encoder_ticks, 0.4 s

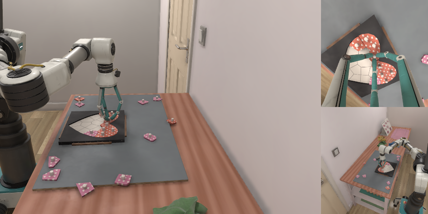R joints 98 58 -81 134 93 -96 138, 497 -198 40, 1 0 -100, 46 -89 0, 11, tips 0 -12 199, 10 6 199, -10 6 198. Torso joints 208. Base. Camera 568 -1174 535, 14 90 -42, 99 -13 4
3169,2708,1132,3567,3110,954,3621,11,0,-12,199,10,6,199,-10,6,198,208,0,0,2048

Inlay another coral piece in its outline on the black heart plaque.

3203,2655,1146,3455,3137,923,3566,41,0,-27,199,24,13,199,-23,13,199,208,0,0,2048
